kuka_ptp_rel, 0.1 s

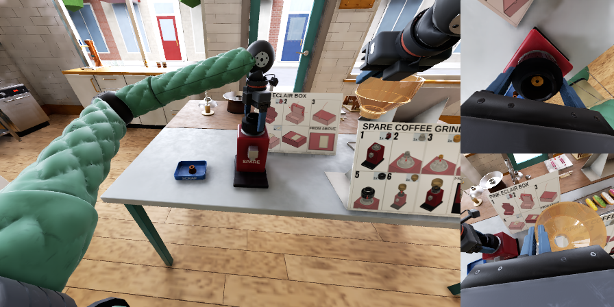R joints 92 54 -52 135 -114 103 67, 627 -217 400, 80 3 -60, 3 -100 0, 7. L joints 93 33 -74 109 98 -106 -157, 690 51 224, 0 0 -100, -81 -59 0, 87. Torso joints 505. Camera 147 17 479, 78 18 -60, 22 -98 0

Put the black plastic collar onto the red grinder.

R: GRIP(0.0)
L: GRIP(98.2)
